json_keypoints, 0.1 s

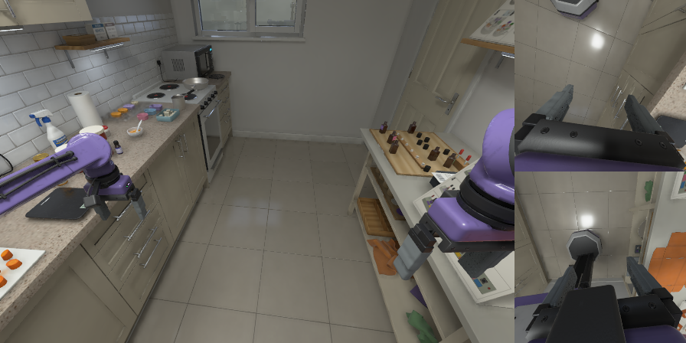R 309 -279 1243, 0 0 -100, 0 -100 0, 94. L 580 365 1082, 0 0 -100, 0 100 0, 94. Base. Head -2 37. Camera 136 -2 1556, 80 -3 -60, -3 -100 0
{"right": {"points": [308.8, -279.4, 1362.9, 308.9, -222.4, 1242.9, 308.9, -336.4, 1242.9]}, "left": {"points": [580.2, 365.0, 1202.5, 580.2, 422.1, 1082.5, 580.3, 308.1, 1082.5]}, "base": [0.0, 0.0, 0.000], "head": [-0.031, 0.642]}

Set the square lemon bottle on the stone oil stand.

{"right": {"points": [309.7, -280.6, 1361.9, 309.6, -223.5, 1241.9, 309.6, -337.5, 1241.8]}, "left": {"points": [581.0, 364.2, 1202.3, 580.9, 421.4, 1082.4, 581.0, 307.4, 1082.2]}, "base": [53.2, -2.1, -0.084]}
